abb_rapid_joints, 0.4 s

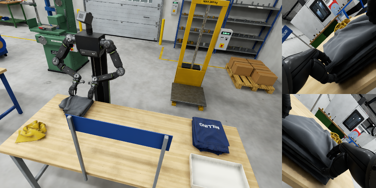R joints 22 36 -85 105 -29 -70 97, 382 -93 71, 26 0 -97, 97 0 26, 36, tips 13 15 104, 18 64 106, 3 64 105, -11 64 102, -23 66 92. L joints 14 36 -76 106 -32 -66 91, 382 99 71, 27 0 -96, -96 0 -27, 36, tips 13 -16 104, 18 -64 105, 3 -65 105, -10 -64 102, -23 -66 92. Torso joints 934. Base. Camera 1634 850 1155, -80 -13 -58, -21 98 7
T_ROB_R: MoveAbsJ [21.9,36.0,-85.3,105.3,-29.4,-69.9,96.9], vmax, fine, tool0;
T_ROB_R: g_MoveTo 35.7;
T_ROB_R: Set_thumb [12.6,15.5,104.4];
T_ROB_R: Set_index [17.7,63.5,105.5];
T_ROB_R: Set_middle [3.2,64.0,105.5];
T_ROB_R: Set_ring [-10.6,63.6,101.7];
T_ROB_R: Set_little [-23.3,65.5,91.9];
T_ROB_L: MoveAbsJ [14.2,35.9,-75.9,105.5,-32.4,-66.2,91.4], vmax, fine, tool0;
T_ROB_L: g_MoveTo 36.2;
T_ROB_L: Set_thumb [12.9,-15.5,104.1];
T_ROB_L: Set_index [17.6,-63.7,105.5];
T_ROB_L: Set_middle [3.2,-65.0,105.4];
T_ROB_L: Set_ring [-10.4,-63.8,102.4];
T_ROB_L: Set_little [-22.9,-65.8,92.2];
Set_torso [933.9];
Set_base [0.0,0.0,0.0];

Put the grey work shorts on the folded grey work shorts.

T_ROB_R: MoveAbsJ [21.1,36.7,-85.3,107.4,-27.1,-70.9,95.5], vmax, fine, tool0;
T_ROB_R: Set_thumb [12.7,15.2,104.4];
T_ROB_R: Set_index [17.7,63.6,105.5];
T_ROB_R: Set_middle [3.3,63.8,105.4];
T_ROB_R: Set_ring [-10.6,63.8,101.7];
T_ROB_R: Set_little [-23.2,64.9,91.8];
T_ROB_L: MoveAbsJ [13.3,36.6,-76.0,107.7,-30.0,-67.6,89.9], vmax, fine, tool0;
T_ROB_L: g_MoveTo 36.1;
T_ROB_L: Set_thumb [13.0,-15.2,104.1];
T_ROB_L: Set_index [17.6,-63.4,105.4];
T_ROB_L: Set_middle [3.2,-63.7,105.3];
T_ROB_L: Set_ring [-10.3,-64.0,102.4];
T_ROB_L: Set_little [-22.8,-66.0,92.2];
Set_base [0.0,0.1,0.0];
